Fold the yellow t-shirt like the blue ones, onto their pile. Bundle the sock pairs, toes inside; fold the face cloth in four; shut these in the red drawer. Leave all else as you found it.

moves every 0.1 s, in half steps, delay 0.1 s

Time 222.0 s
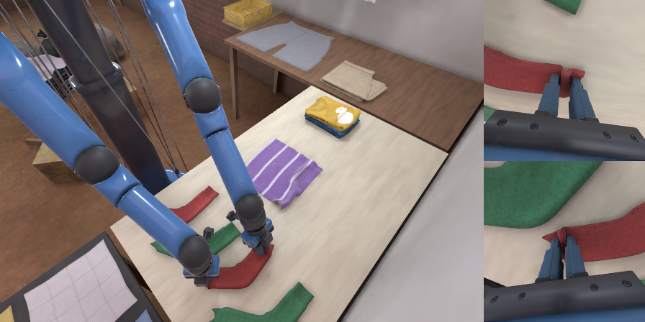C552 R469708298500600500600500501011e409621343 L514707318520597483567500574017e473604386

hold
L500500498e500502502
R500504500500500500495 L502500498500500500495
R500504500500500500495 L502500500500500500495
R500504500500500500495
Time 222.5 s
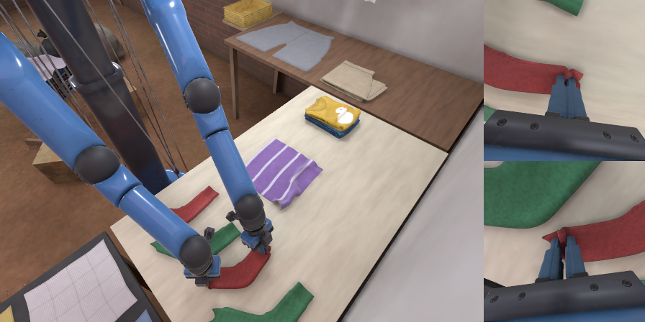C552 R470708298500600500600500501011e410621343 L514707318520597483567500574003e472604386

hold
R498504500
hold
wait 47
R498496502 L500496498e490526516
R496488503 L500488498
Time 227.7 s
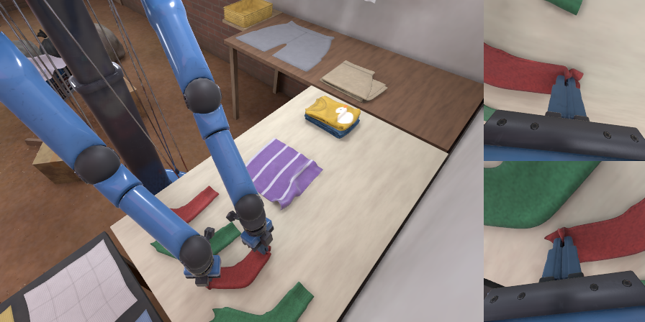C552 R470708298500600500600500501004e410621343 L514707318520597483567500575003e473605386

R495474505 L495476505
R491462509 L489462510
R486456516 L484456515
R483454519500502500500 L481454519
R477456524 L473456524
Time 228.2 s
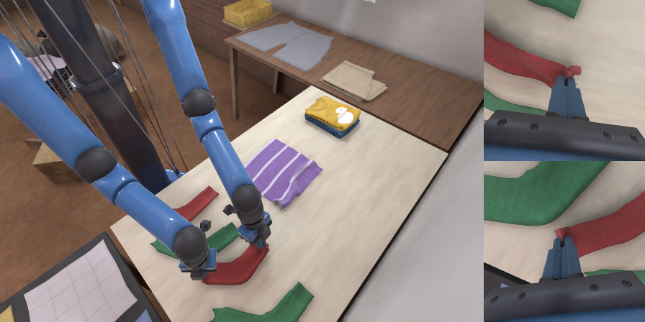C552 R467698302500600500600500500004e403628348 L511697321519597482567500575003e464623401

R470458531 L470460527
R465462536502502500500 L466464531
R461468538 L461468534500502500500
R460478541 L461478536
R460488541500502502500 L461488536
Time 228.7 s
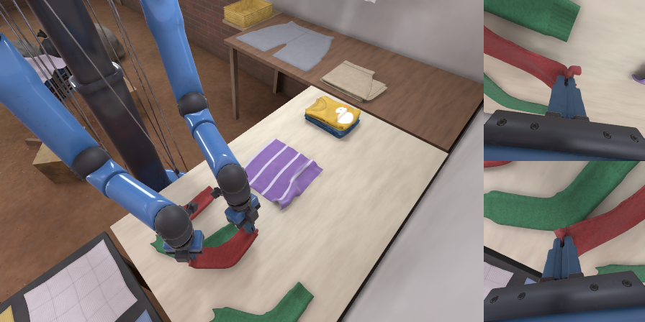C552 R458689310501600500600499499004e394635355 L502688329519596482567500574003e458631411

R462496540 L461496534502500502500
R460500541 L459502537
R458502543500502500500 L459502537502502502500
R458502545 L457502537
R458502543500502500500 L457502539502500502500
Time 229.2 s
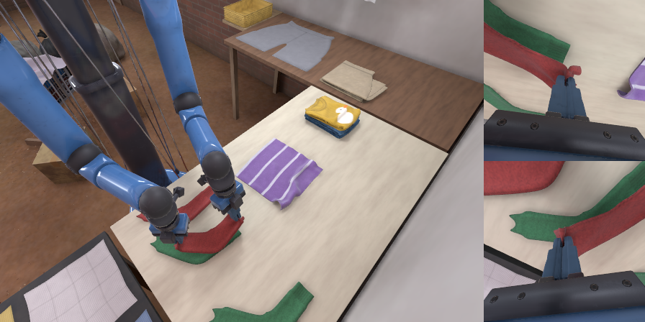C552 R447688322501600500600499497004e382641365 L491687339518597483568500573003e451638422

R458502543 L457502539502500502500
R458502543502502502500 L459502537502502502500
R460504541502502502500 L461504536
R461508538500504500500 L461508536502502502500
R461512538500504500500 L463512534503502504500
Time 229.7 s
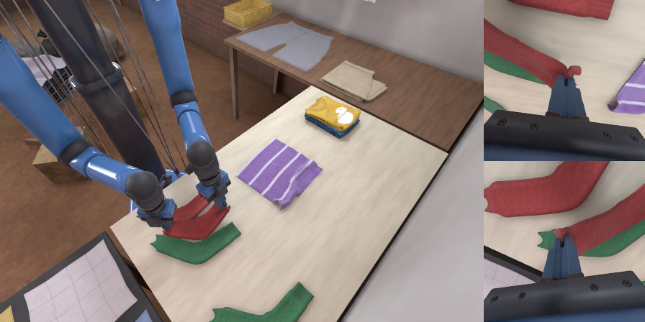C552 R436689334500600500600500495004e369644374 L479688350517597484569500573003e445642433

R463520536500504500500 L464520532503502504500
R465528536500504500500 L464530532503502504500
R465536536500504500500 L464536532503504504500
R465538534500504500500 L466538531505504503500
R466538531 L466538531
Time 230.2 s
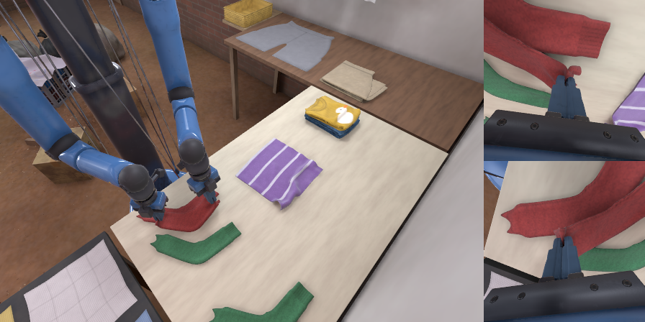C552 R426696344501600500600499491004e356645381 L469695359514598487571500571003e441644443

R468536531502502500500 L468536529
R472534529 L472532527500502502500
R478530526 L477530524
R483522519 L484522515
R489512510 L489514508
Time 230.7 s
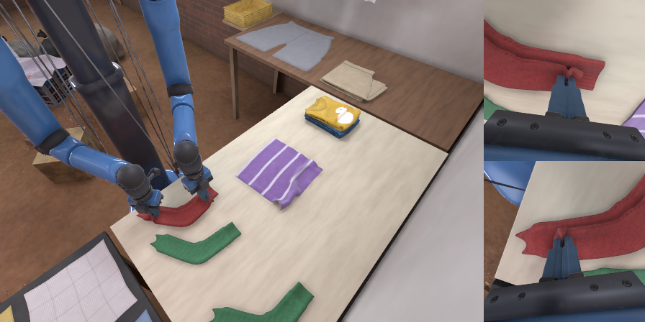C552 R418705352500600500600500490004e346643386 L462705366512598488571500570003e439645451

R494506503 L495506505
L498502502
R500500500
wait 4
R500500502
hold
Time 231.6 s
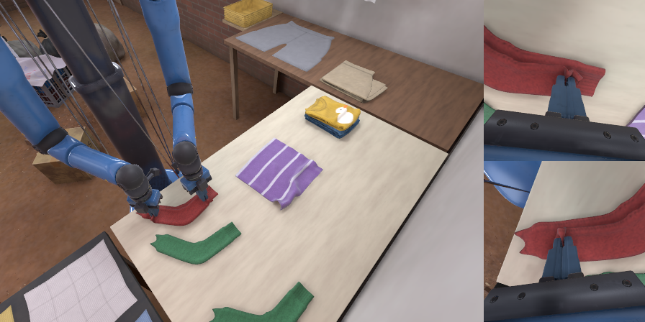C552 R417707353501600501600500490004e344643387 L461706367512598488571500570003e438645453

hold
R500496502 L500496500
R499492504 L498492502
R497488507 L496490503
R497488509 L495490505
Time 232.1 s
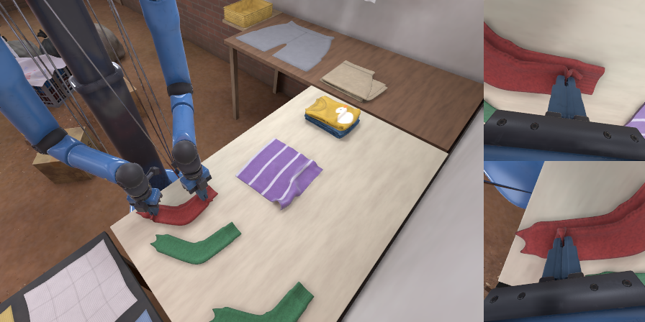C552 R417705354501600501600500490004e344643387 L460705367512598488571500570003e438645453

R498494510 L495494505
R498502510 L495500505
R497510509 L497510505
R497516507 L497516505
R499516504 L498514502
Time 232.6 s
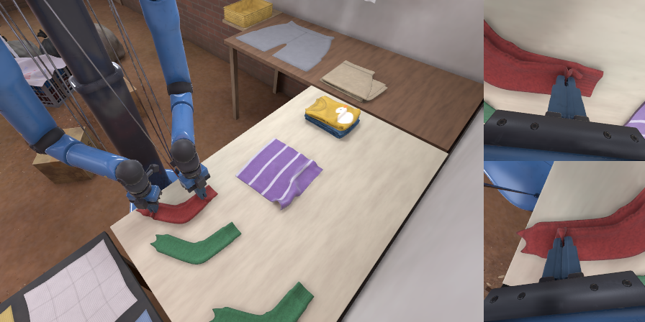C552 R416706356500600500600500490004e342643387 L459705369512598488571500570003e438645454

R498512502500500500510 L500510502500500500511
R494506503 L503506504
R490504502500500500520 L505502507500500500521
R488504502 L507502509
R488502502500500500513 L507502509500500500511
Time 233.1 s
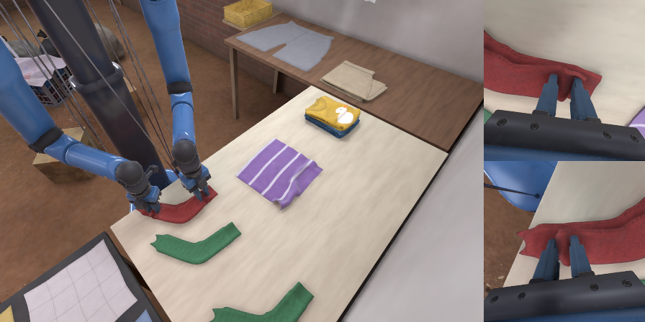C552 R415708357501600500600499490024e341642387 L460707370512598487571500570024e438645455

R486502502 L509500509
R488502500500500502511 L509500507500500500510
R488502500 L507502507
R490502502 L507502507
R492502501
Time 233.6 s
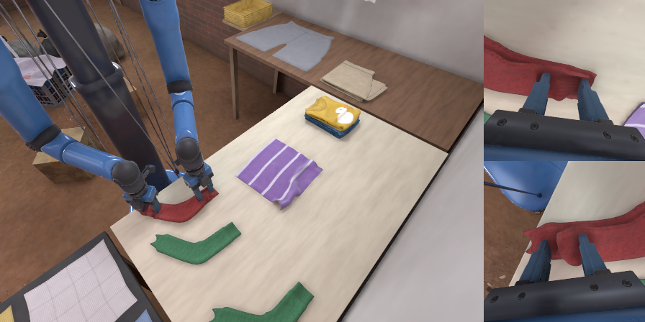C552 R412708357500600500600500490045e339642388 L462707372512598487571500570044e437645457

L502500502
hold
hold
hold
R500502500500500500493 L502490500
R504504499500500500487 L502478502
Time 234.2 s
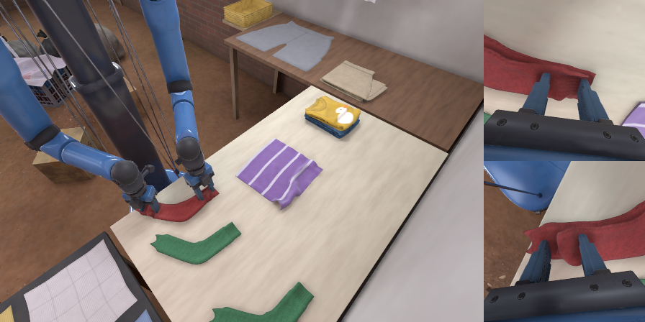C552 R411708357501600500600499490045e338641389 L462707373512598487571500570044e437645458

R506504499 L507462505502500502500
R506502499500500502490 L517450507
R506504499500500502490 L545448513505500505500
R506504499500500502490 L570450522509502507500
R508502499500500500490 L581458526509502509500
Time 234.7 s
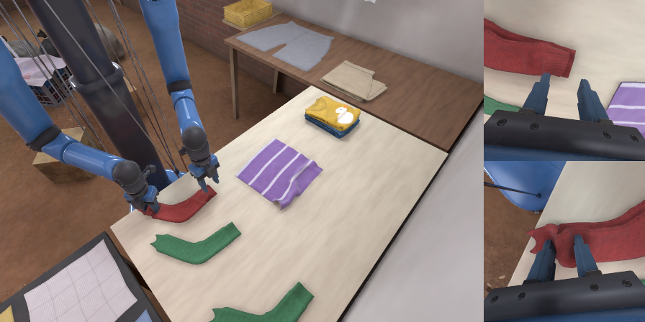C552 R413708357500600500600500490031e339642388 L470695375509599490572500570044e437645457

R508504499500500500490 L581468528509502509500
R506504499500500502490 L575476527509500507500
R506502499500500502490 L565486526509500507500
R504504499500500500494 L547492519509500505500
R502504500500500500495 L528496510507500503500
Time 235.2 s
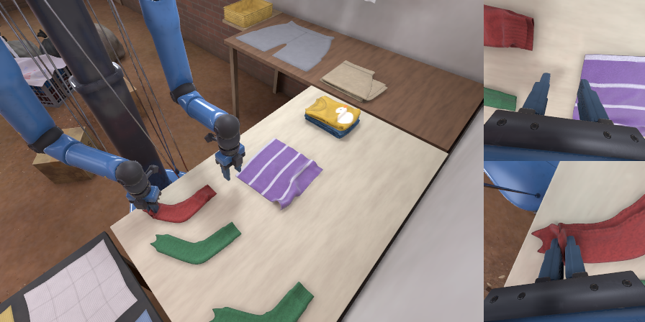C552 R415708357501600500600499490006e341642387 L490688383501600499572500569044e443644447

L513498504
hold
hold
hold
R500500500500500502500
R502494500501500504500
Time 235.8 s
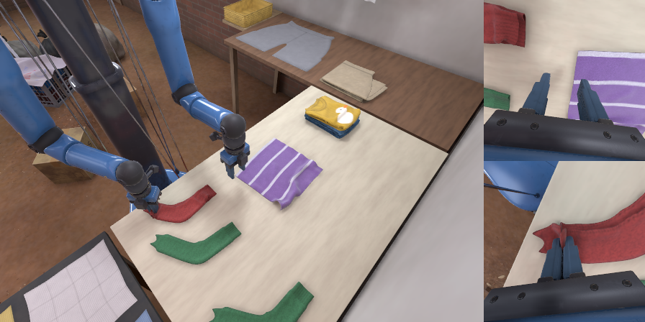C552 R415708357500600500600500490006e341642387 L492688383500600500572500569044e444644446

R506486499501502508500
R510478498502502510500
R516476498502500512500
R522474497502500514500
R526478496500502514500
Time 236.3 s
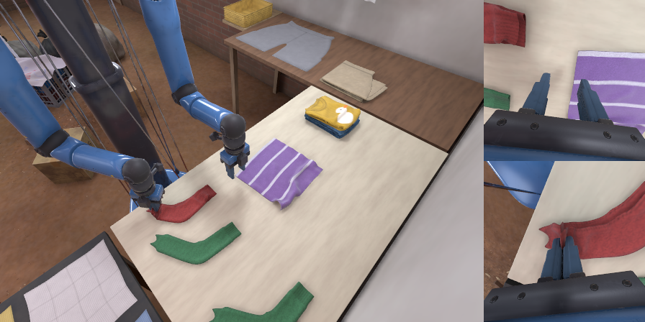C552 R418703356491600501599509490006e347644384 L492688383501600500572500569044e444644446

R527484494500502514500
R529490493502502514500
R532494495502502514500
R532502495502500516500
R530510495502500516500
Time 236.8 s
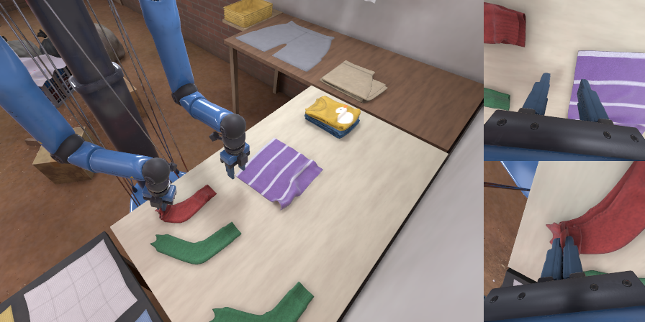C552 R426700355478597503597522488006e361645379 L492688383501600500572500569044e444644446

R522516497502502514500
R514518498502502512500
R506516499501500508500
R500510500501500504514
R498502500
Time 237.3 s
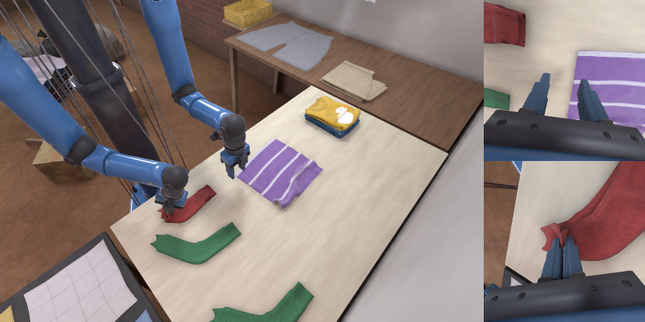C552 R430704354467594505593533488006e373644375 L492688383501600500572500569044e444644446

R498496500
R496496501499500494500
R496496501498500486500
R498498500497500482500
R500498500497500482500
